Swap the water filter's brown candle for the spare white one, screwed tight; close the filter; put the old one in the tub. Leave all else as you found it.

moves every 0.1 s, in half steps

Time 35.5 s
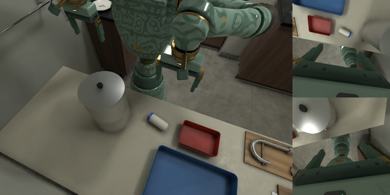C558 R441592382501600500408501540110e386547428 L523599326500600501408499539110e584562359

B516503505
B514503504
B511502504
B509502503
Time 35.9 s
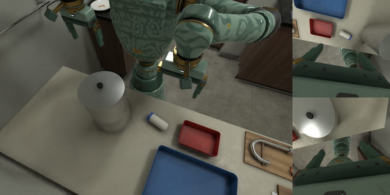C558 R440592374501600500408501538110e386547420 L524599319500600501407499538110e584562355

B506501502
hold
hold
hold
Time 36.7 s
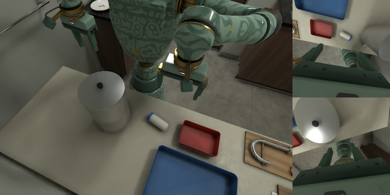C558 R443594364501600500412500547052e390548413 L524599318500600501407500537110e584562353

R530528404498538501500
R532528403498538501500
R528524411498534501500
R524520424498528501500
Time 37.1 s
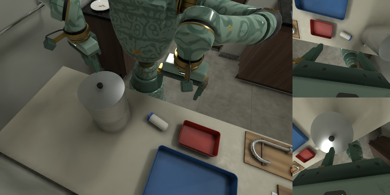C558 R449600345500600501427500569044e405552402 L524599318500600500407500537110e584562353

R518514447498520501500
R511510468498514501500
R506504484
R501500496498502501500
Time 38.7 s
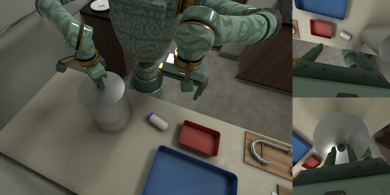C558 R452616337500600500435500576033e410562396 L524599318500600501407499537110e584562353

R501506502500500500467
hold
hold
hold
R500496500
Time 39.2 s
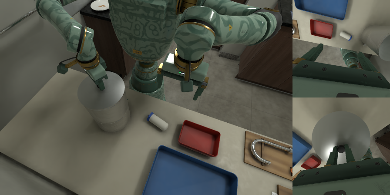C558 R452617337500600500435500576022e410563396 L524599318500600501407500537110e584562353

R500486500
R499472502
R491456511
R479448521
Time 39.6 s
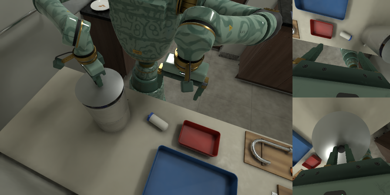C558 R450611338500600500435500576022e410559397 L524599318500600501407499537110e584562353

R451462547e435484535
R424484574
R407496589
R406498592
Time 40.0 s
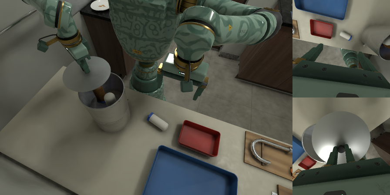C558 R435607353500600499435501576022e392557408 L524599318500600501407499537110e585562353

R409502589502500499500
R411510586 L501502502500498500460
R411528580 L497522505500488500460
R412552569 L490546509500474500465
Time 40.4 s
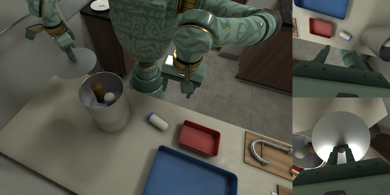C558 R416612370500600499435501576022e374559426 L524602319500600501405499532070e585563353

R426580547 L485576513500456500500
R441600527502500499500 L481600514500444500500
R457612508 L480614516500436500500
R468618497 L478614517498436501500
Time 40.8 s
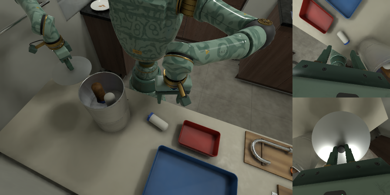C558 R404633375500600500435500576022e367570436 L519623322500600501400500491060e585570352

R474620491 L478614519498436501500
R476620488 L478616519498434501500
R478616488 L478616519498434501500
R478610490 L478612519498436501500
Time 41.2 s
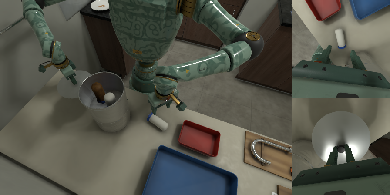C558 R399659372500600501435499576022e367582434 L515647326501600500416500446060e582579350

R485594492 L480602516501442502500
R492578494 L484588515501450502500
R497568497 L488562510498464501500
R499564498 L492540507498476501500
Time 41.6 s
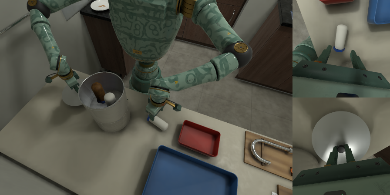C558 R397676371500600501435499576022e370591432 L511664328500600500437500422060e577587349

R500554500 L497518503
R501538502
R502518501
R500506500499500498521 L501498502500500500500
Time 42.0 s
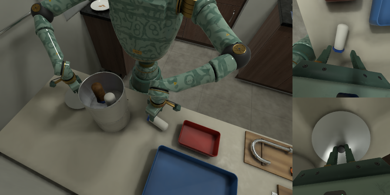C558 R397683371500600500435500576025e372596431 L511665329500600500440500420060e577588349

R500500500
hold
hold
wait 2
L502522501500500500497
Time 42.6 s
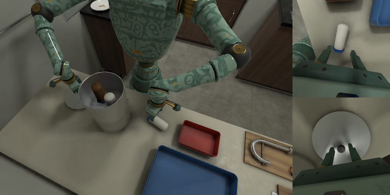C558 R397683371500600500435500576043e372596431 L511666329500600500440500420060e577588349

L506546505498498501500
L506564505
L505568503
L503568503
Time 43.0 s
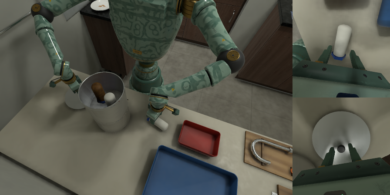C558 R397683371500600500435500576043e372596431 L512677329500600500441500420057e576594350

L501564502
L501550502
L501536502
L500518500
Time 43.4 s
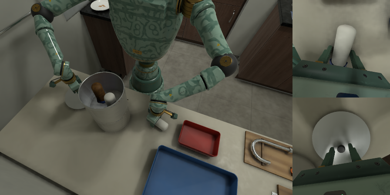C558 R397683371500600500435500576043e372596431 L512689329500600500441500419057e573600351

L500506500500500500460
L500500500500500500460
L501500502500500500460
L501500502500500500490
L501496502500500500490
L501474502500500500490
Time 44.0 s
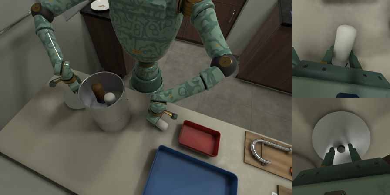C558 R397683371500600500435500576043e372596431 L512689330500600500441500419045e573601351

R501494502 L500446500
R502472501 L497414503500504500500
R504446499498500501518 L492394509501514504500
R517414493497496497500 L480388518504548513500
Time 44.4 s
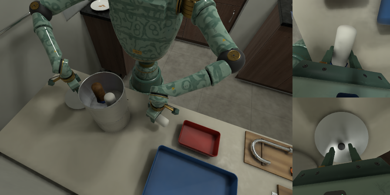C558 R397678371500600500435500576045e370593432 L511674330499600499437499422045e577593350

R533394490495492489500 L470394527507580525500
R548384486492490486500 L464400533505598532500
R557384481491488482500 L461400536502600535500
R561386480491486482500 L459400537494600537500
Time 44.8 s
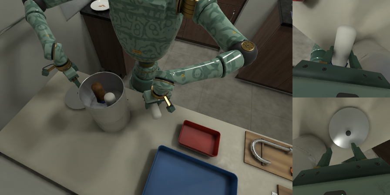C558 R406654368510599494431511571061e368584434 L504652336480598509405483474045e584587352

R563386480491486482500 L459400537489598541500
R565386479488486481500 L458400535485596542500
R565386481488486481500 L456400536480594545500
R561386480486486481500 L451402533475590549500
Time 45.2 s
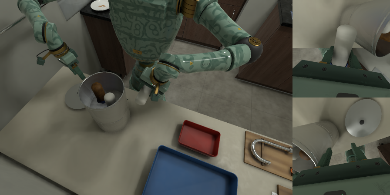C558 R419630364524596487426526562061e369576432 L496631344461590519420457542045e587585353

R561386480487486483500 L444406531471588550500
R563386480487488483500 L435410527465584552500
R563386480487488483500 L426416524462580555500
R563386480484488482500 L415428516457578558500
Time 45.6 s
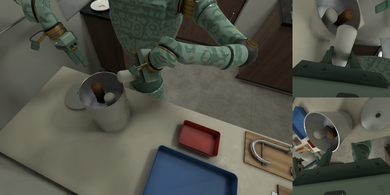C558 R433606359536591481425541552061e371569428 L482613349443577528479453586045e582587351

R561386480484488482500 L407440510453574560500
R557396481485488486500 L407460504454562555500
R549410484488490487500 L416476497458550550500
R538432487491494490500 L438488495469536538500
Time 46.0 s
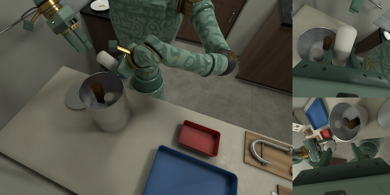C558 R444585355548584475426554540061e376562423 L464603350430562536536486592045e567596348

R523454493494496493500 L460496497478522525500
R512478499495498497500 L481500499489510512500
R504494501 L494500500495502504500
hold
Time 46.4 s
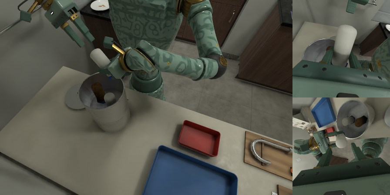C558 R448579354551582474427557537061e378560421 L458603350427558537546500589045e562600348

R500500500
hold
hold
hold
R508514498499500496494
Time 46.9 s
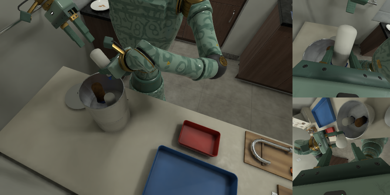C558 R448579354551582473427557537061e378560421 L458603350427558537545501589045e562600348

R516530491498500494500
R523540487498500494500
R528544488499498496500
R530544489
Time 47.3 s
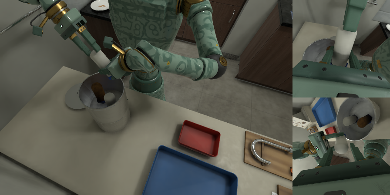C558 R452586352554580473429560536055e378566419 L458603350427558537545500589045e562600348

R528540490
R522532491
R517522493
R510512497
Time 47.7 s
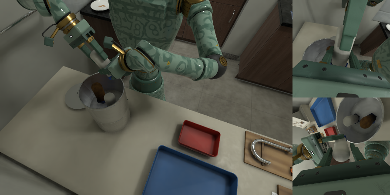C558 R457594349554580473429560536055e380569416 L458603350427558537545500589045e562600348

R504504499499500498460
R501498502500500500460
R499498502500500500460
R501498502500500500490
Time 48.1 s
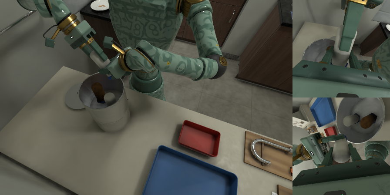C558 R457594349554580473429560536044e380570415 L458603350427558537545500589045e562600348

R500498500500500500490 L502500501500500500527
R500498500500500500490
hold
hold
L502496499
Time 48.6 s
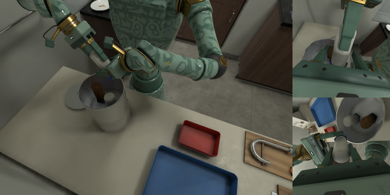C558 R457594349554580473429560536044e381570415 L458603350427558537545500589072e562600348

L519484492
R497498503501502502500 L535472484498502501486
R479498512504504507500 L540468474484512501500
R453500524510508512500 L531472470467524501500
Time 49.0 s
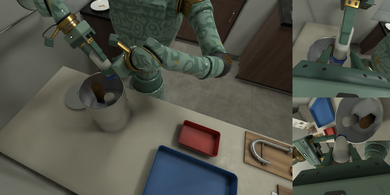C558 R455594350552581474428558538044e380569416 L464599346428559537548504587058e565597347

R420502540518512520500 L505494482446542501500
R396500551524516526500 L480516495428558502500
R383500557525518530500 L468528503421570502500
R380500560526520532500 L468530503425574499500
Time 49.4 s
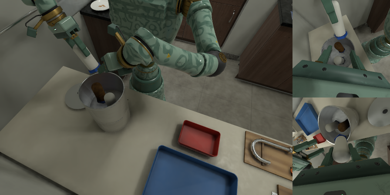C558 R436595359535592482425539553044e374562425 L462600344440574531576540552058e556594345

R380498560525520534500 L470528503430578495500
R382496559523520535500 L471528502434582494500
R393496554520520532500 L471526502438586493500
R407496546517518528500 L472526504443590490500
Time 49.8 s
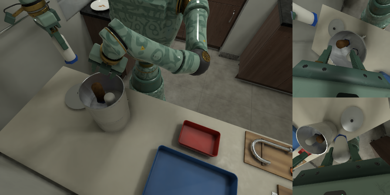C558 R412595371512599494428513568044e370554436 L456607344459589522587545479058e541591345

R433496534512512521500 L472526504449592488500
R457498523508508514500 L471526502454594484500
R479498512 L473524502460596483500
R493498504501500504500 L473522502465596479500
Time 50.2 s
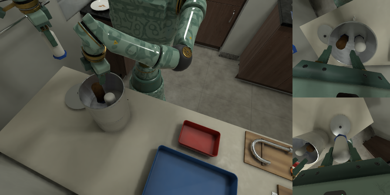C558 R402595377501600500432501573044e370551441 L450612345478597512559523423058e526589348

L473520502473588479500
L478518502479578479500e449474519
L486512502487558485500e466474512
L492506500493538490500e479482508
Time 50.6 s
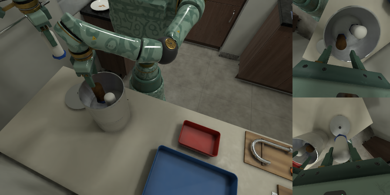C558 R401595377500600500432500573044e370551440 L445616345498600501500501400058e514584352

L496504501496518495500e489492505
hold
hold
hold
hold
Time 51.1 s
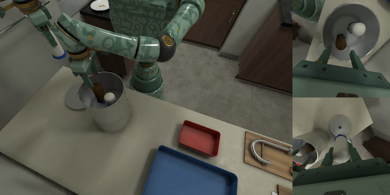C558 R402595377500600500432500573044e370551440 L444617345500600500492500400058e513583353

hold
hold
L501518502
L501538502
L501552502
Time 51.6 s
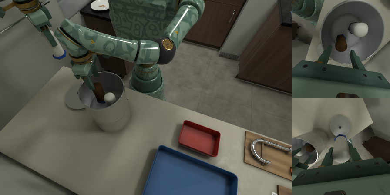C558 R402595377500600500432500573044e370551440 L444621345500600500492500400058e513586353

L501556502
L502560501
R501498502 L501558502
L500546500
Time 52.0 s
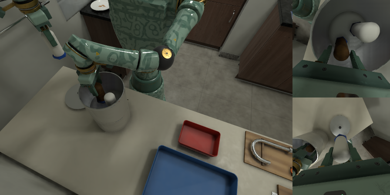C558 R402595377500600500432500573044e370551440 L444635345500600500493500400058e514596355

L500530500
L502514501
L501504502500500500460
L501500502500500500460
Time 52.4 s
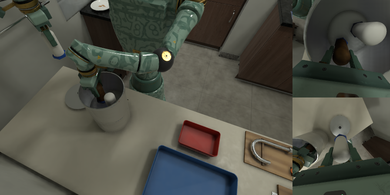C558 R402595377500600500432500573044e370551440 L444638345500600500493500400045e514599356

L500498500500500500460
L501498502500500500490
L501500502500500500490
L501502502500498500490
L501506502500496500500
L501506502500486500500
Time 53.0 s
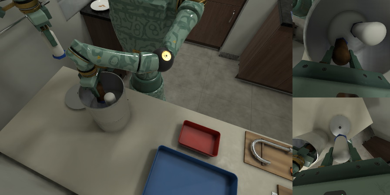C558 R402594377500600500432500573044e370551440 L444638345500600500494500400045e514599356

L500506500500472500500
L500506500500454500500
L500506500499440502500
L500506500499444502500
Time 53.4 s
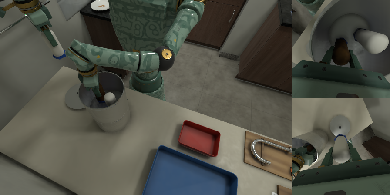C558 R402595377500600500432500573044e370551440 L444638345500600500526500404045e514597355

L500506500499454502500
L500506500499462502500
L500506500499464502500
L500506500498464501500
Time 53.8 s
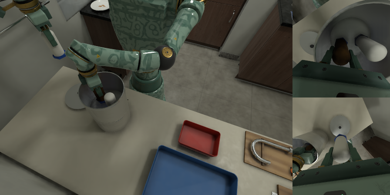C558 R402595377500600500432500573044e370551440 L444638345500600500551500414045e515595354

L500506500498458501500
L500506500499432502500
L502504499499402502500
L502504499499386502500
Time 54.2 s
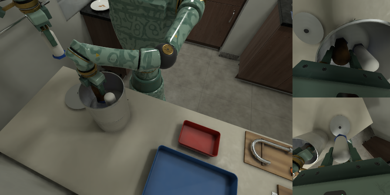C558 R401595377500600500432500573044e370551440 L444638345500600501589500454045e515592353

L501502498496384501500
L501502498496384501500e505482494
L501500498496384501500
L503500497496384501500
